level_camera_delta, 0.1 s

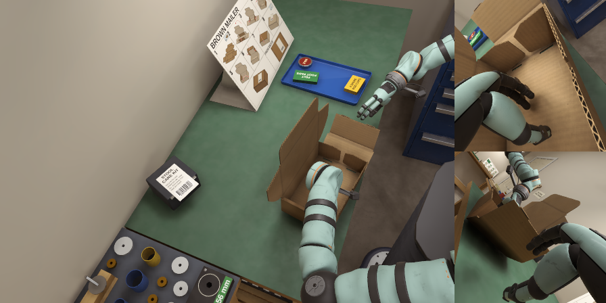R 321 921 765, -53 80 -26, -61 -58 -54, 60, tips 13 3 105, 17 74 106, 4 77 105. L 157 967 528, -2 99 -13, -19 -13 -97, 41, tips 13 -15 105, 18 -74 105, 3 -65 106. Base. Camera 996, -11 81 58, 99 13 0

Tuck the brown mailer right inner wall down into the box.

R494508491500500500489t500504500i500496500m500495500 L497508487499499500494t500500500i500510500m500502499 B500500500
